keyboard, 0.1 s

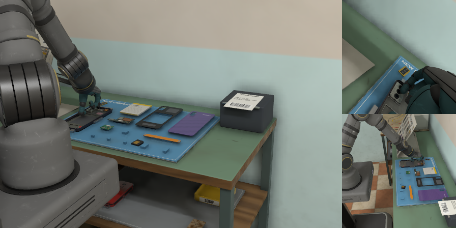R -259 448 1173, -19 98 10, 45 -1 89, 21, tips 13 16 91, 14 61 90, 5 37 62. Base. Camera 1278, -1 36 93, 100 3 0

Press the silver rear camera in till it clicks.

-
